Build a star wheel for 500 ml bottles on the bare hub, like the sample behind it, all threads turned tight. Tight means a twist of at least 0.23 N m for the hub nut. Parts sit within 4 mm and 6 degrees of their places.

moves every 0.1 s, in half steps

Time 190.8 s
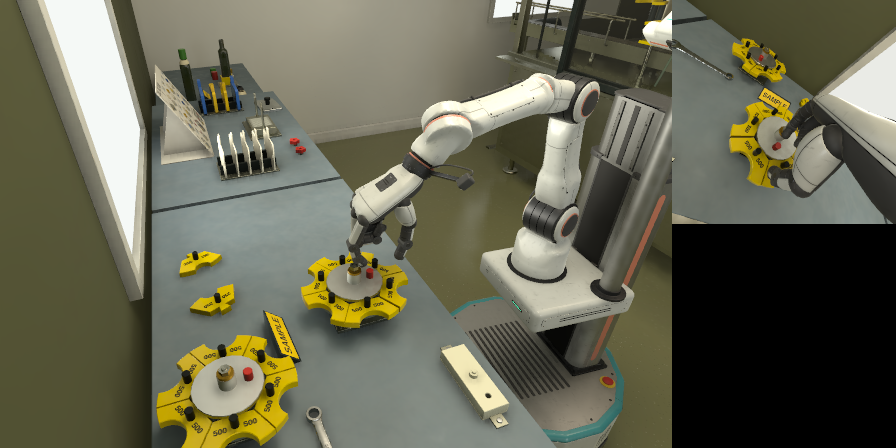C533 R518644438500600500404500472039t520523673i523604673m509562605r486557594l470556585e632585512

R503498490t501500500i500506501
R499500488t501500500i499506501
R497500488t500500499i500507501
R493500493i499507501
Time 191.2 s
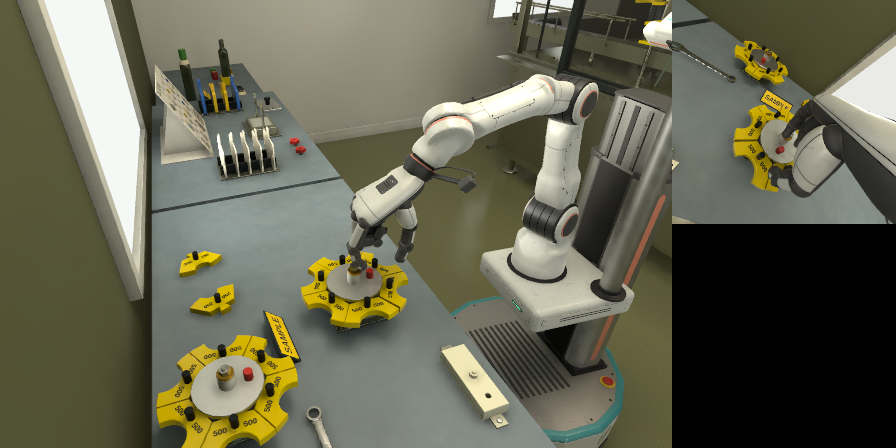C533 R518643435500600500404500472040t520523673i522606674m509562605r486557594l470556585e631585511

R489502495t499500500i499508501
R488502499t501500500i499508500
R488500503i499507500
R487500509t501500500i498506500
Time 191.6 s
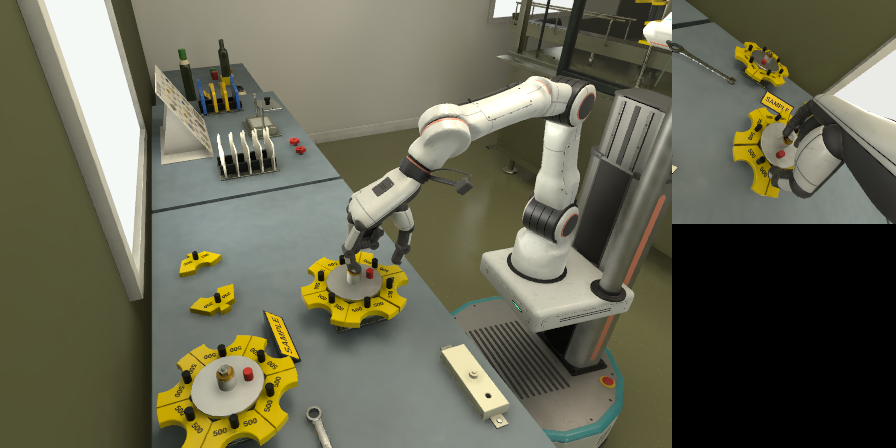C533 R516644433500600500404500471043t520523673i522612674m509562605r486557594l470556585e629586510

R487500513
R490500515
R494500519i498500500
R496500521t499500500i499497500
